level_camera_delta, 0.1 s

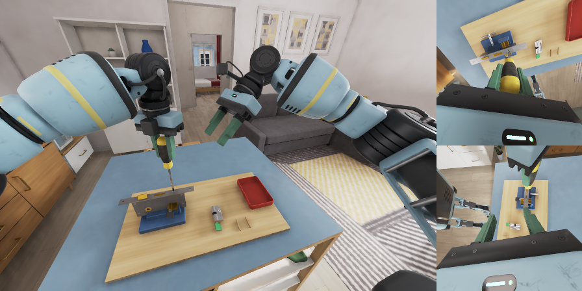R -7 170 344, -58 74 -34, -51 -1 86, 58. L -149 229 347, 0 100 0, 96 0 -27, 29. Base. Camera 507, 0 51 86, 100 0 0

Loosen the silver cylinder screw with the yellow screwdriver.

R500500500 L500505500500491501471 B500500500
